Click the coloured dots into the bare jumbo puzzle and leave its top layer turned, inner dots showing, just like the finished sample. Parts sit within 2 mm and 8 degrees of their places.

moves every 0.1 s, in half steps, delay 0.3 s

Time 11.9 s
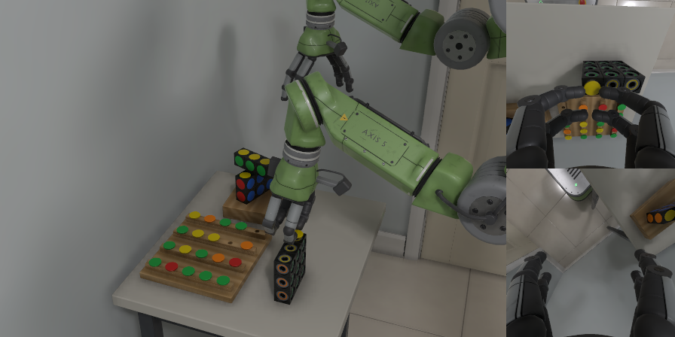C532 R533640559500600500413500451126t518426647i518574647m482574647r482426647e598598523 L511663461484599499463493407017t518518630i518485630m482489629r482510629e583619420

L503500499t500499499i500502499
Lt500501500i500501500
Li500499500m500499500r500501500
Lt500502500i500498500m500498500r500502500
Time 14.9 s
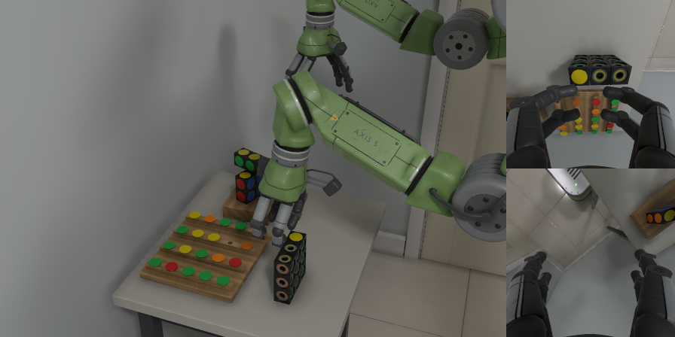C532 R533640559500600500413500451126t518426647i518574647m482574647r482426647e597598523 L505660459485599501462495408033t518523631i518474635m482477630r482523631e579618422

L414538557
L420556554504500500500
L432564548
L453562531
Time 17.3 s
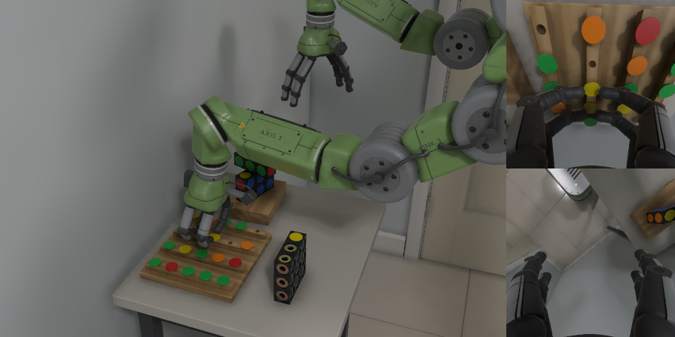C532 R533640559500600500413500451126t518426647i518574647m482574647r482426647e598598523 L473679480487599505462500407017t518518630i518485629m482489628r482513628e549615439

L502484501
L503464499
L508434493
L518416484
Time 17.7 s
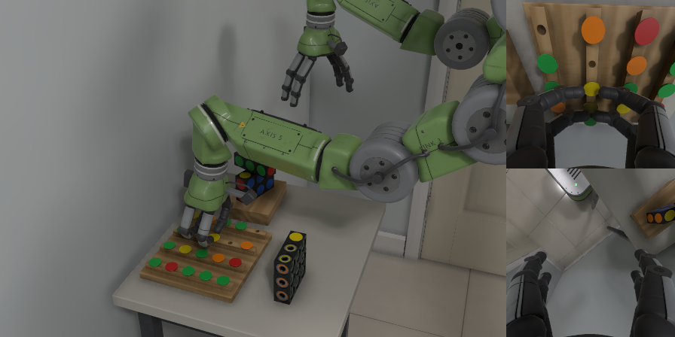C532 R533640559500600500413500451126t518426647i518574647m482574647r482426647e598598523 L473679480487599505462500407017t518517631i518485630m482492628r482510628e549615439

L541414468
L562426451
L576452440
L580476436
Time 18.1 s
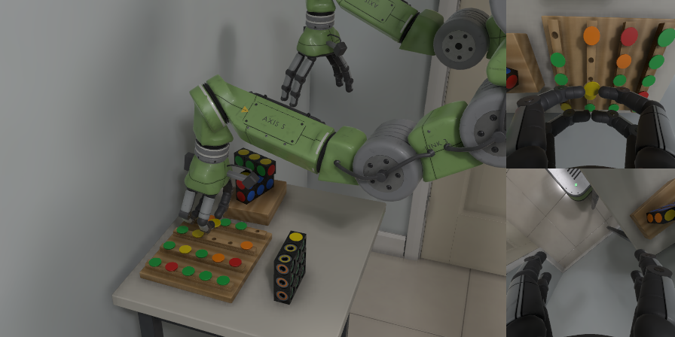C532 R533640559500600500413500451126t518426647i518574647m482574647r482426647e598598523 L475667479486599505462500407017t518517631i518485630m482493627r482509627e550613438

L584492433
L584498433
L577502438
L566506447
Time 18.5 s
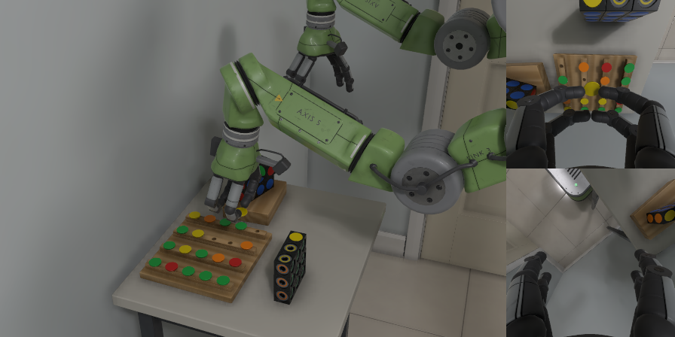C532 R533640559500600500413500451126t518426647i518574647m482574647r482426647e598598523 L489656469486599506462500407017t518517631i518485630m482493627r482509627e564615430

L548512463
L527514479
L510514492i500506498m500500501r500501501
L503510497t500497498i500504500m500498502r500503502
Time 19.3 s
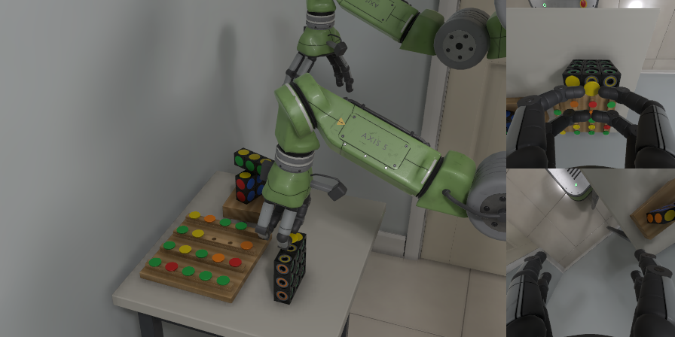C532 R533640559500600500413500451126t518426647i518574647m482574647r482426647e597598523 L508659454487599505462500407016t518517631i518485631m482492628r482510628e584617419

L501502498
L501508498
L501514498
L501516498
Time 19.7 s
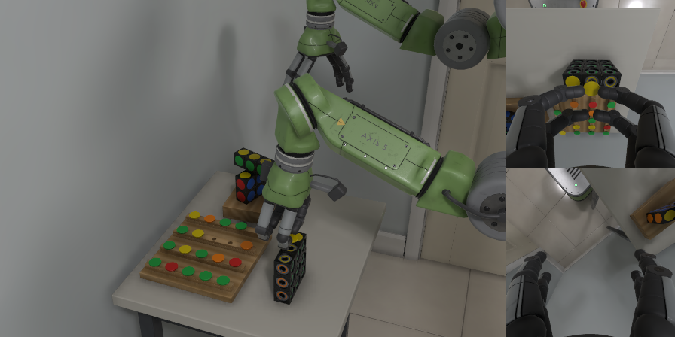C532 R533640559500600500413500451126t518426647i518574647m482574647r482426647e598598523 L508659454487599505462500407016t518517630i518484632m482491629r482512629e584617419

L503514499
L502510501
hold
hold
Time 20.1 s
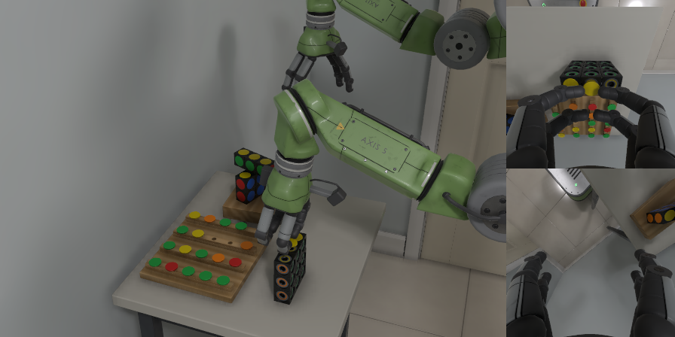C532 R533640559500600500413500451126t518426647i518574647m482574647r482426647e597598523 L508662454487599505462500407016t518517630i518484632m482491629r482512629e585618419

Lt500498499i500505497
hold
Li500504498
L501500498t500499500i500501500
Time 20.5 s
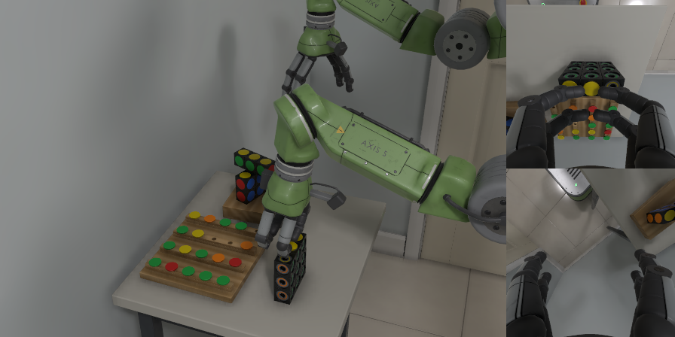C532 R533640559500600500413500451126t518426647i518574647m482574647r482426647e598598523 L508663454487599505462500407016t518517630i518484632m482491629r482512629e585618419

L501502498t500500499i500499501
Lt500501499i500498500m500498500r500502500
Lt500502499i500497500m500497500r500503500
Lt500503500i500496500m500496500r500504500
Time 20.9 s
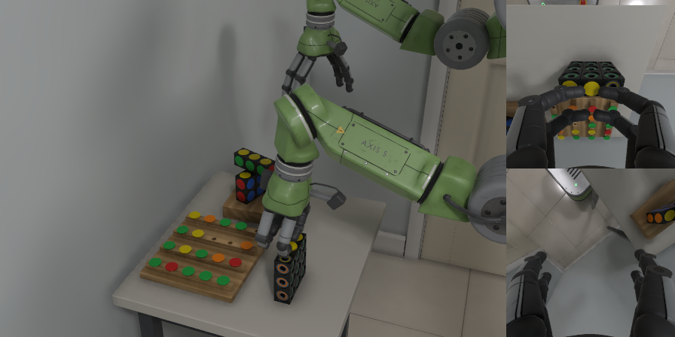C532 R533640559500600500413500451126t518426647i518574647m482574647r482426647e598598523 L508663454487599505462500407017t518517631i518485631m482491629r482512629e585618419

Lt500506500i500493500m500492500r500507500
L503498499i500491501m500490501r500508501
L503496499i500491500m500491501r500507501
L498492495t500500501i500493500
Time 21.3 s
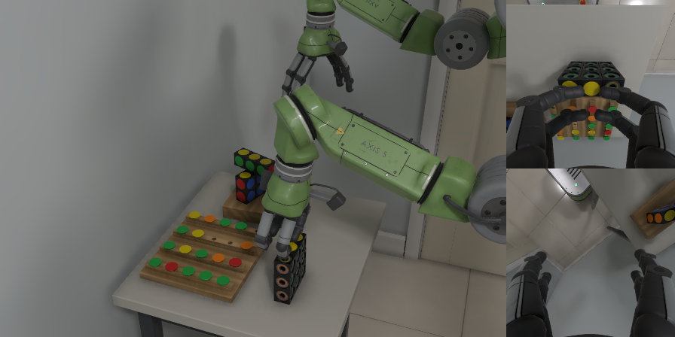C532 R533640559500600500413500451126t518426647i518574647m482574647r482426647e597598523 L508664454487599505462500407020t518519630i518483631m482488629r482514629e585618419

L494490489497500501500i500498500
L489492482492500503500i500502500
L488496479492500503500i500503500
L493506486i500503500
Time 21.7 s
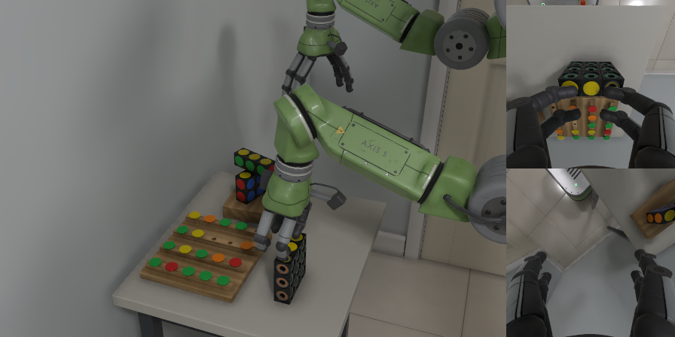C532 R533640559500600500413500451126t518426647i518574647m482574647r482426647e598598523 L508663453487599505462500407034t518524630i518474631m482478630r482522630e585618419

L498516495
L501520498499500502500
L503520497
L503516497
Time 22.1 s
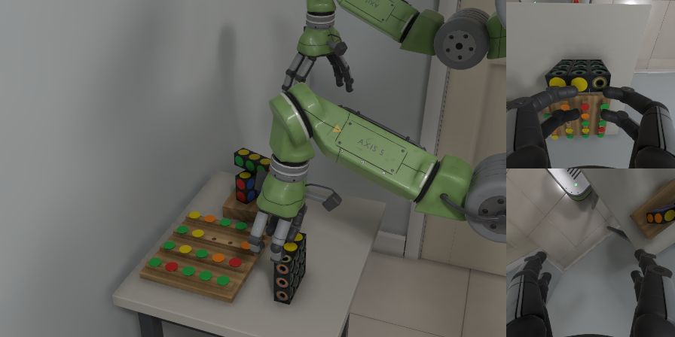C532 R533640559500600500413500451126t518426647i518574647m482574647r482426647e598598523 L506663450486599501462496407031t518523631i518476631m482477630r482522630e584618419

Li500498504
Li500497505
hold
Li500496506
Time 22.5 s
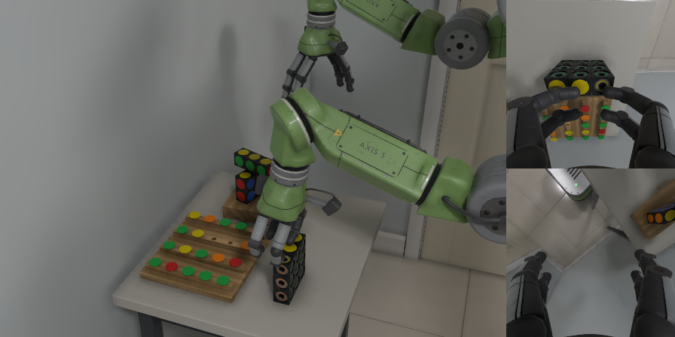C532 R533640559500600500413500451126t518426647i518574647m482574647r482426647e597598523 L506664450485599501462495407028t518523630i518479627m482477630r482522630e584618419

L502504496t500501500i500496506
L502494496i500496507
L499484497i500495507
L492476503
L472474513500500500500i500498501
L451476526i500502497
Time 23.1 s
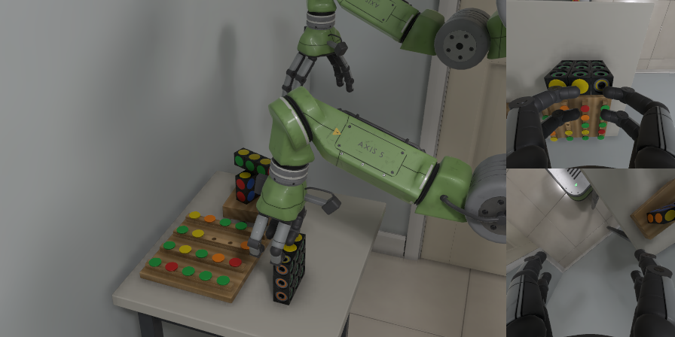C532 R533640559500600500413500451126t518426647i518574647m482574647r482426647e597598523 L506664450486599501462495407029t518523631i518478630m482477630r482522630e584618419

L429486535503500499500i500503496
L415494542
L409500544504498500500
L408506546
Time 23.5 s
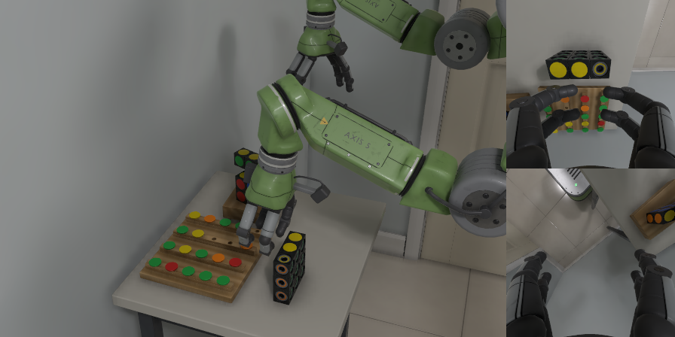C532 R533640559500600500413500451126t518426647i518574647m482574647r482426647e597598523 L500659453486599501462495407033t518523630i518475634m482477630r482522630e577617422

L409520544504500502500
L411540545
L420558540504500502500
L431564534504500502500
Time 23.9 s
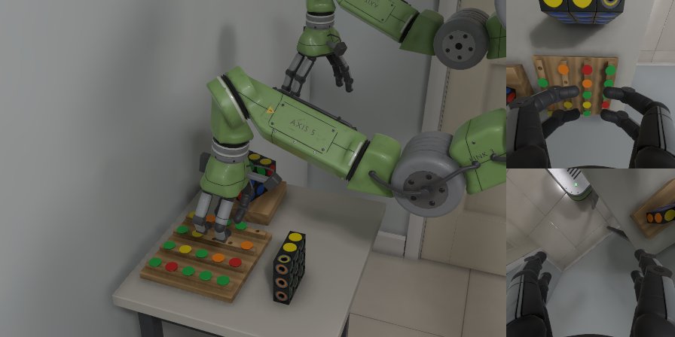C532 R532640559500600500413500451126t518426647i518574647m482574647r482426647e598598523 L481659461487599503463498407030t518524630i518477631m482477630r482523630e559614430

L454558523
L477548511
L494532504
L503520499
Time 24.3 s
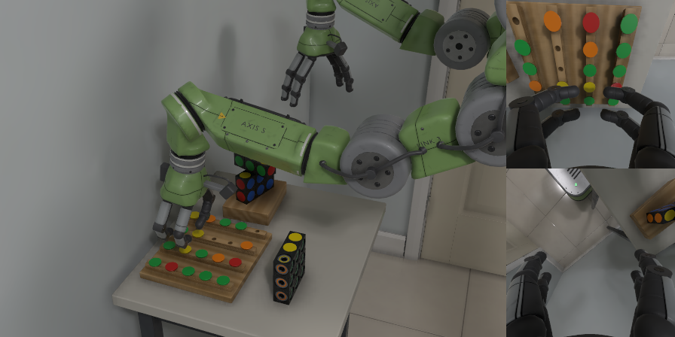C532 R533640559500600500413500451126t518426647i518574647m482574647r482426647e598598523 L463670470488599504463500407030t518524630i518477631m482477630r482523630e542610437

L503508499
hold
hold
hold
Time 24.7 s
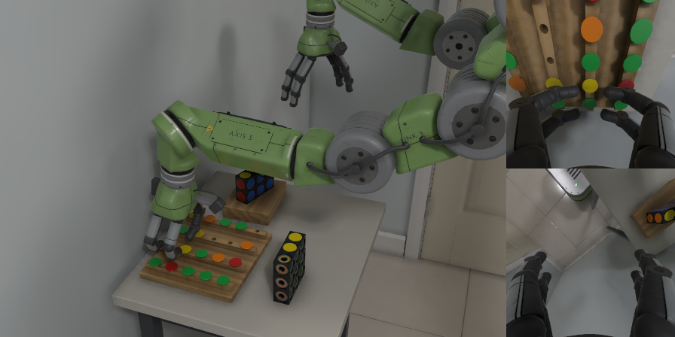C532 R533640559500600500413500451126t518426647i518574647m482574647r482426647e598598523 L460677471487599505463500407030t518524630i518477631m482477630r482523630e539610438

L502502501t500494500i500505499m500505500r500495500
L504506502t500489500m500510500
L504506502t500491500i500505500m500504500
Lt500498500i500505500m500505500r500495500
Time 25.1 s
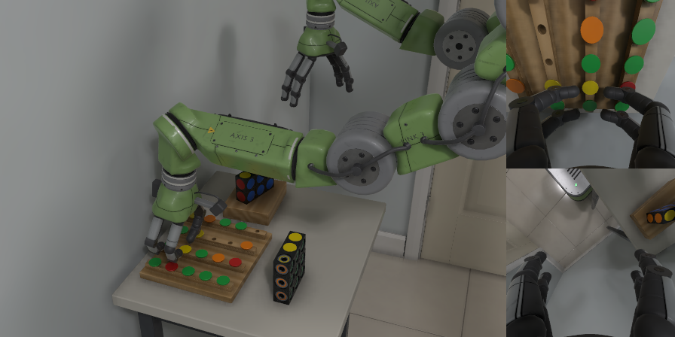C532 R533640559500600500413500451126t518426647i518574647m482574647r482426647e598598523 L460678471487599505463500407030t518524630i518477631m482477630r482523630e540610438

Lt500504499i500505500m500503500r500496500
Lt500503500i500501500m500501500r500498500
Lt500499499i500502499m500502499r500499499
Lt500497499i500504498m500503498r500497498
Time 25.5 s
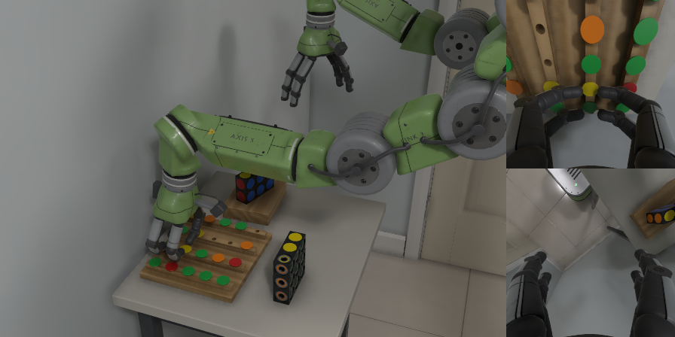C532 R533640559500600500413500451126t518426647i518574647m482574647r482426647e598598523 L460679471487599505463500407018t518516631i518482631m482484630r482517630e539610438

hold
Lt500496499i500506498m500504499r500496499
hold
hold
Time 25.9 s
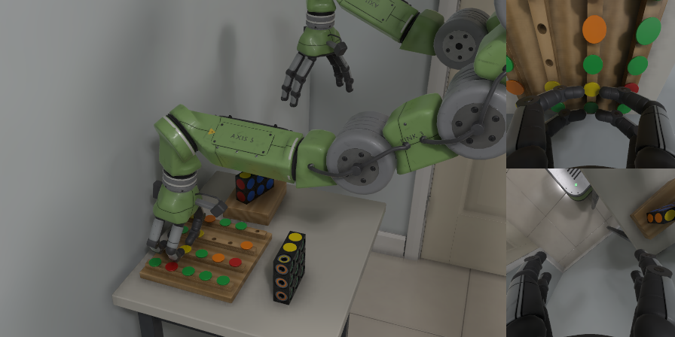C532 R533640559500600500413500451126t518426647i518574647m482574647r482426647e598598523 L460679472487599505463500407018t518518630i518484630m482487629r482514629e539610438

hold
L502498501
L503486499
L503470499
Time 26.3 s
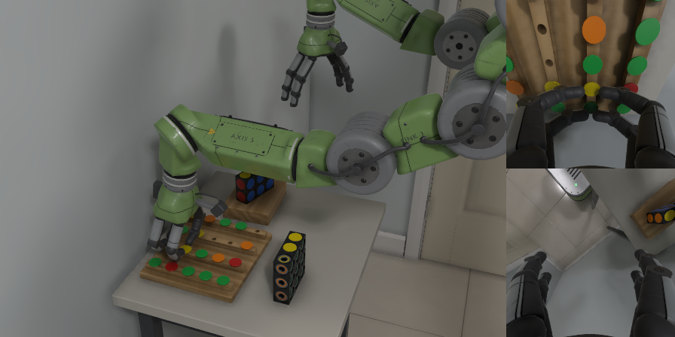C532 R533640559500600500413500451126t518426647i518574647m482574647r482426647e598598523 L460679472487599505463500407017t518518630i518484630m482490628r482511628e539610438

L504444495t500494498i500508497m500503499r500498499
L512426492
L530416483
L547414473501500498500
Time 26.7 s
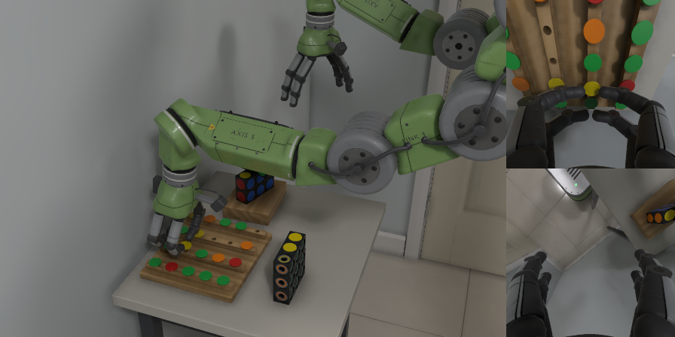C532 R532640559500600500413500451126t518426647i518574647m482574647r482426647e598598523 L460675472487599505463500407017t518518631i518485630m482491628r482510628e540610438

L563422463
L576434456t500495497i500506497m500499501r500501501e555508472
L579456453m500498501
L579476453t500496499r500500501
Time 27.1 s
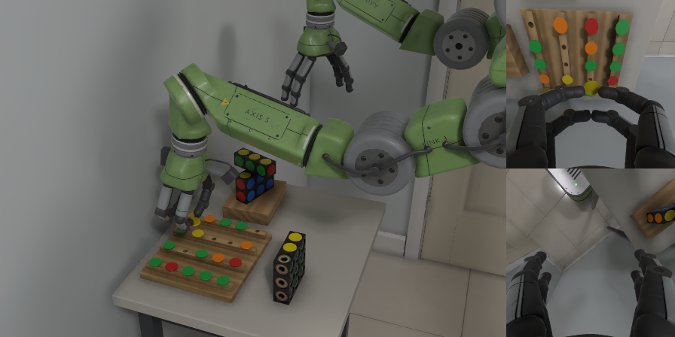C532 R533640559500600500413500451126t518426647i518574647m482574647r482426647e598598523 L467658468486599506463500407016t518517631i518485631m482493628r482509628e545609436

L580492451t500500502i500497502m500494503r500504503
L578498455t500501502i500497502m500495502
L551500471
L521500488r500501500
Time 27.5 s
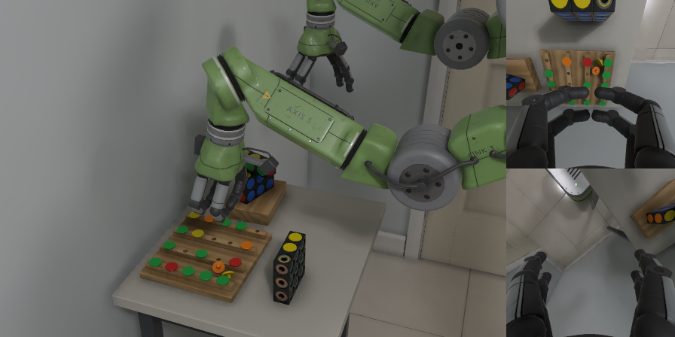C532 R533640559500600500413500451126t518426647i518574647m482574647r482426647e598598523 L484650459486599506463500407006t518512629i518490628m482492628r482510629e559611429

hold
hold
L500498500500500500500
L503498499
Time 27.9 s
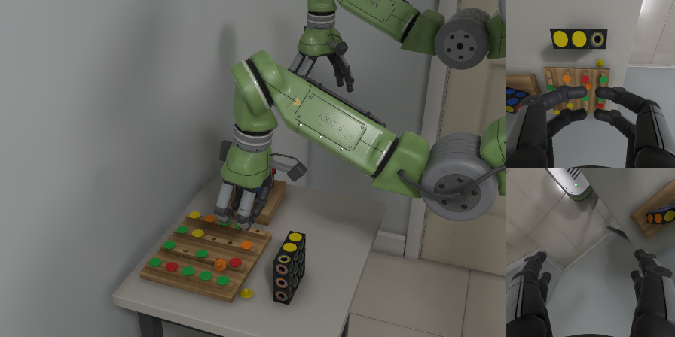C532 R533640559500600500413500451126t518426647i518574647m482574647r482426647e598598523 L492650454487599506463500407009t518513631i518488630m482487630r482513631e569613425

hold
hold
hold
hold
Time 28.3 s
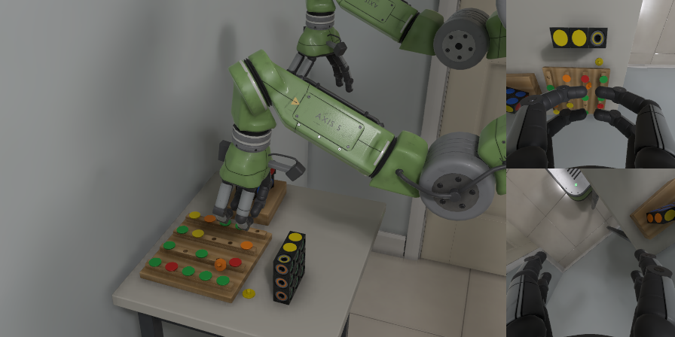C532 R533640559500600500413500451126t518426647i518574647m482574647r482426647e598598523 L492650454487599506463500407010t518513631i518487630m482487630r482513630e569612425

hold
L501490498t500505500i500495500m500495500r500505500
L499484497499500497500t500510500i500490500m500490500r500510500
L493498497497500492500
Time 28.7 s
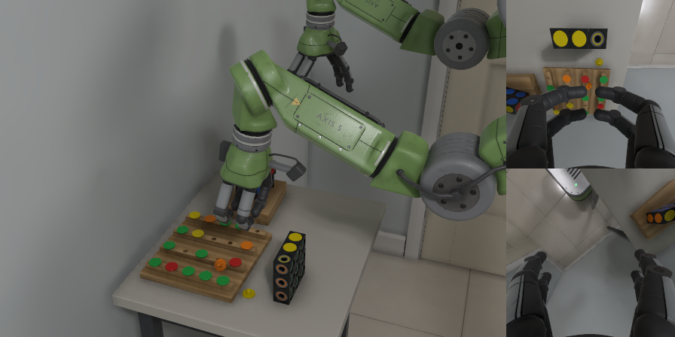C532 R533640559500600500413500451126t518426647i518574647m482574647r482426647e598598523 L492650454487599506463500407010t518513631i518487630m482487630r482513630e569612425

L487520494493500486500
L491550487490500478500i500497500
L500570480489500475500
L516580474488500474500
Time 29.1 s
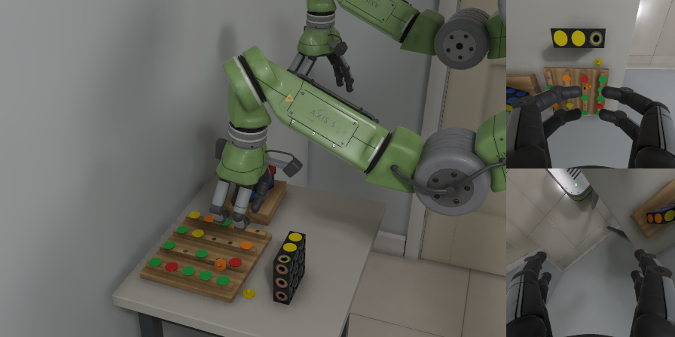C532 R533640559500600500413500451126t518426647i518574647m482574647r482426647e598598523 L491649454491599504463500407027t518522631i518479630m482479630r482521630e567611426

L529580471488500474500
L533574471490500478500
L531566475493500486500
L522554486497502492500
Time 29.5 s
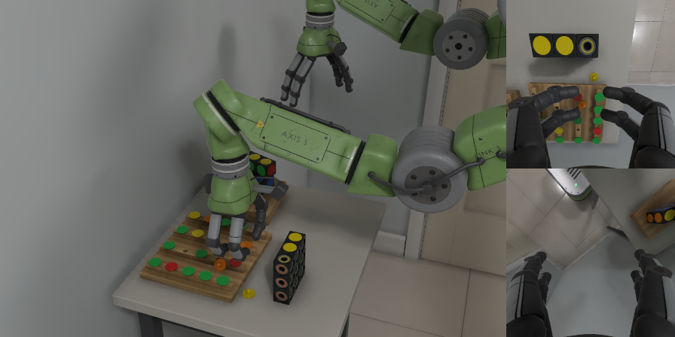C532 R532640559500600500413500451126t518426647i518574647m482574647r482426647e598598523 L493664449509599496463500407030t518523631i518477630m482477631r482523630e560611427

L510540493
L503522499500500500500
L503510499
hold
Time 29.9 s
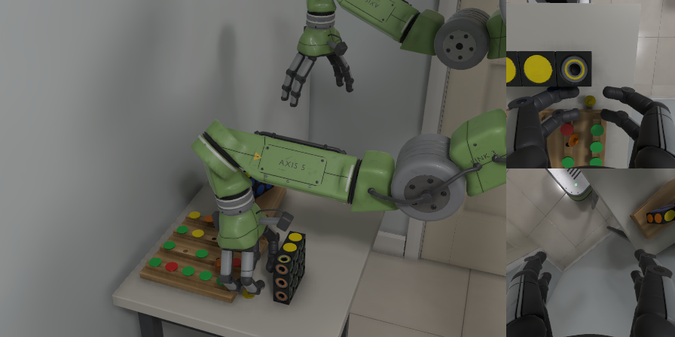C532 R533640559500600500413500451126t518426647i518574647m482574647r482426647e598598523 L498677445520598492462500407030t518523631i518477630m482477631r482523630e560614427

hold
hold
hold
hold
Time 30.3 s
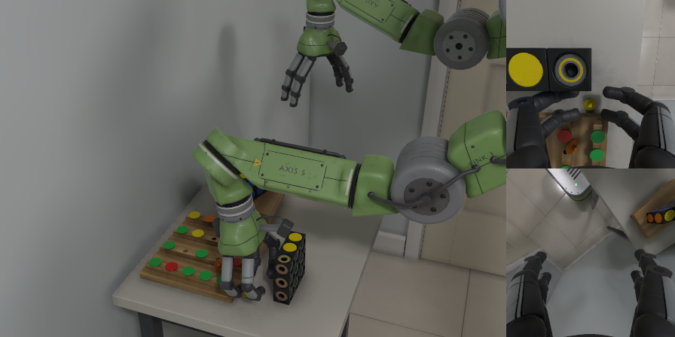C532 R533640559500600500413500451126t518426647i518574647m482574647r482426647e598598523 L498680445519598492462500407030t518523631i518477630m482477631r482523630e560615427

L503500499
L504502500
L504508500
L504514500
L503520499
L503522499
L503520499
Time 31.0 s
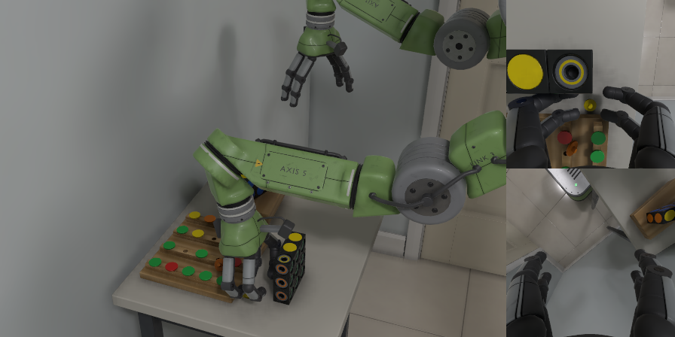C532 R533640559500600500413500451126t518426647i518574647m482574647r482426647e598598523 L499680445519598492462500407030t518523631i518477630m482477631r482523630e560615427

L503512499
L503506499
hold
hold
